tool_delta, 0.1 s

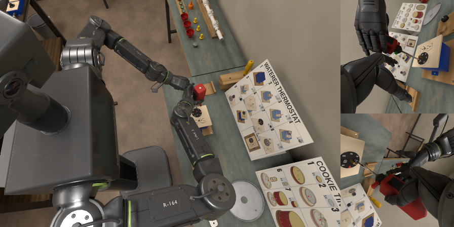R 92 706 396, 81 41 42, -53 22 82, 35, tips 21 12 104, 17 62 106, 2 59 107, -10 56 102, -24 83 88. L 39 772 461, 43 89 15, -82 32 47, 81, tips 13 11 103, 20 -89 104, 5 -89 105, -8 -34 56, -18 -33 50. Base. Camera 953, -5 92 40, 100 6 0

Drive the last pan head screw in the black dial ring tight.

R506501503500500500485t496525493i500488498m500490497r500496499l500500500 L500500500500500500500i500500500m500500500r500500500l500500500 B500500500
